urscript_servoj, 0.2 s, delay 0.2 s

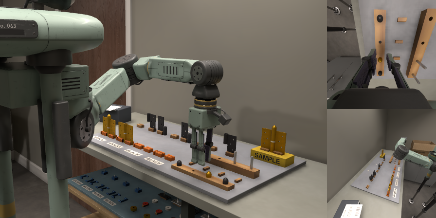R joints -24 109 75 122 66 92 -5, 510 -253 80, 0 1 -100, 99 -10 0, 27. Torso joints 618. Base. Camera -294 -798 425, 74 64 -21, 66 -75 2
servoj([-0.4151, 1.9079, 1.3169, 2.1352, 1.1529, 1.6013, -0.0953])
rq_move(198)
set_torso([0.618])
set_base([0.000, 0.000, 0.0000])

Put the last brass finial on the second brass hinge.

servoj([-0.3298, 1.8965, 1.3837, 2.1166, 1.2013, 1.5563, -0.1410])
